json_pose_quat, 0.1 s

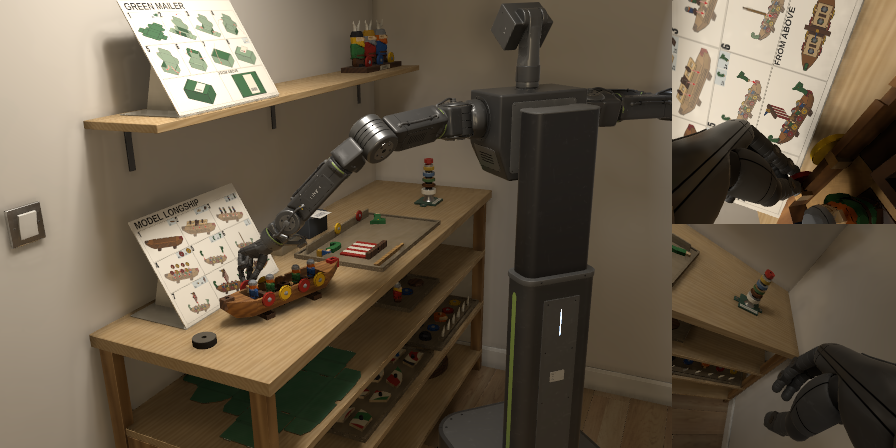R 401 -328 1094, 0 0 -100, 96 26 0, 19, tips 12 24 105, 20 55 105, 5 55 105, -9 34 56, -18 33 50. L 38 814 921, -28 39 -88, -82 -58 1, 1, tips 13 -31 105, 20 -44 106, 5 -46 105, -8 -36 47, -18 -35 43. Base. Camera -1558 1026 1574, 92 -26 -30, -29 -96 -4
{"right": {"position": [0.401, -0.328, 1.094], "rotation": [0.001, 0.607, 0.795, -0.001], "gripper": 0.019, "thumb": [0.012, 0.024, 0.105], "index": [0.020, 0.055, 0.105], "middle": [0.005, 0.055, 0.105], "ring": [-0.009, 0.034, 0.056], "little": [-0.018, 0.033, 0.050]}, "left": {"position": [0.038, 0.814, 0.921], "rotation": [0.111, -0.860, 0.447, 0.221], "gripper": 0.001, "thumb": [0.013, -0.031, 0.105], "index": [0.020, -0.044, 0.106], "middle": [0.005, -0.046, 0.105], "ring": [-0.008, -0.036, 0.047], "little": [-0.018, -0.035, 0.043]}, "base": [0.000, 0.000, 0.000]}

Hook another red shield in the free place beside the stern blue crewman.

{"right": {"thumb": [0.012, 0.024, 0.104], "ring": [-0.009, 0.034, 0.055], "little": [-0.018, 0.033, 0.049]}, "left": {"position": [0.039, 0.814, 0.918], "rotation": [0.110, -0.860, 0.447, 0.221], "gripper": 0.000, "thumb": [0.017, -0.047, 0.099], "index": [0.018, -0.037, 0.103], "middle": [0.005, -0.041, 0.103], "ring": [-0.009, -0.035, 0.047], "little": [-0.018, -0.034, 0.044]}}
